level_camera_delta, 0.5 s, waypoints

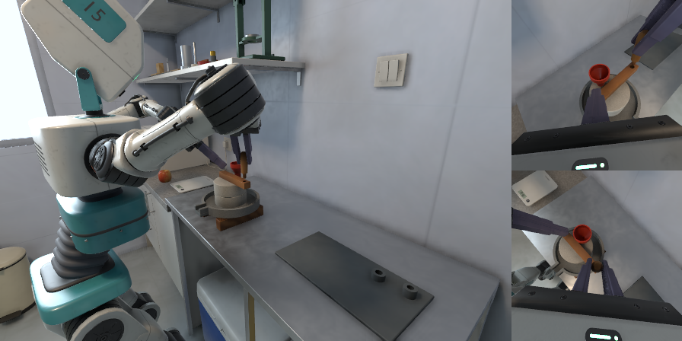R -42 211 786, 8 91 41, 98 1 -21, 24. L -132 259 895, 70 71 2, 2 0 -100, 0. Base. Camera 453, -1 30 95, 100 2 0

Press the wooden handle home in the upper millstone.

R500513500500501499476 L500507499 B500500500
